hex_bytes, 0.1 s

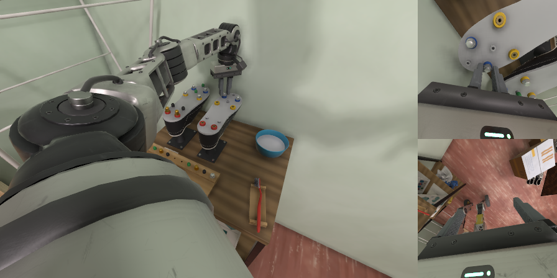R 431 268 -130, 0 100 0, 53 0 -85, 110. L 65 352 646, 0 100 0, -95 0 -31, 20. Base. Head 58 44. Camera 530, 0 69 72, 100 0 0

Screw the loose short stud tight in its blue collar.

800800800800800800000800800800800800800C05800800800800800
